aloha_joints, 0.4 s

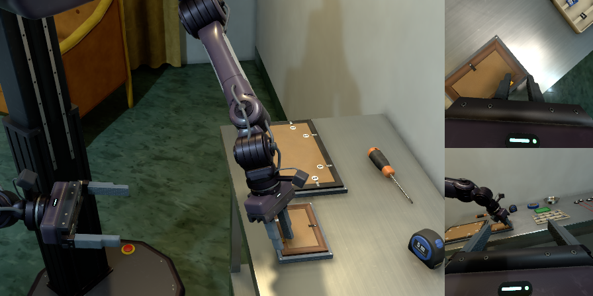R joints -18 57 -44 96 28 32 -135, 406 -206 208, 78 62 -7, 61 -79 -7, 110. L joints 32 6 -51 47 -15 -45 -118, 598 61 46, 41 -3 -91, 0 -100 3, 30. Torso joints 945. Camera 967 -637 858, -49 64 -59, 80 61 0
[0.561, 0.111, -0.884, 0.821, -0.270, -0.781, -2.056, 0.27, -0.311, 0.993, -0.773, 1.683, 0.491, 0.559, -2.361, 1.00, 0.945]

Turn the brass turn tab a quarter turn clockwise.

[0.459, 0.241, -0.787, 1.209, -0.398, -1.004, -1.988, 0.64, -0.311, 0.994, -0.773, 1.685, 0.491, 0.558, -2.361, 1.00, 0.945]
